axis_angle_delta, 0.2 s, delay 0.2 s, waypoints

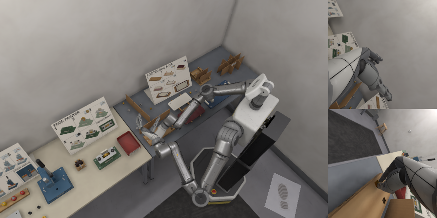R 519 375 43, 36 15 -92, -23 97 7, 0, tips 17 41 134, 18 58 136, 7 47 76, -11 44 68. L 508 452 488, 57 -81 17, -82 -57 2, 104, tips 9 10 133, 25 -112 135, 7 -113 135, -11 -113 131. Base. Camera -15 993 1735, 33 -43 -84, -75 -66 4

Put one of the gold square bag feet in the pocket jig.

right position: 0.1 0.0 -0.3; rotation: 0.63 0.22 -0.75 0.1; thumb: 0.0 0.3 -0.1; index: 0.0 -0.3 -0.1; middle: 0.0 0.0 0.0; ring: 0.0 -0.1 0.1
left position: 0.0 0.0 0.0; rotation: 0.60 -0.80 0.01 0.1
